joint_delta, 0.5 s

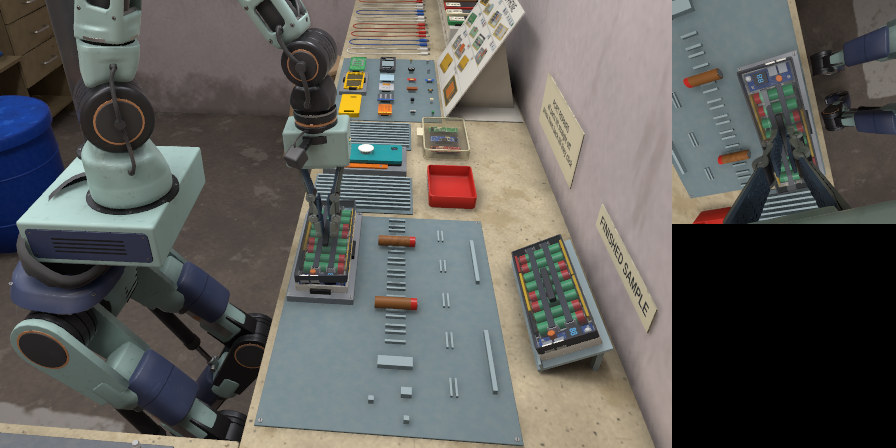R joints -30 8 -34 138 8 33 80, 355 -15 869, 6 -1 -100, -100 1 -6, 9. Torso joints 282. Camera 439 -811 1421, -7 82 -57, 100 8 -1

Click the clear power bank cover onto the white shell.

R510535507472518532485491
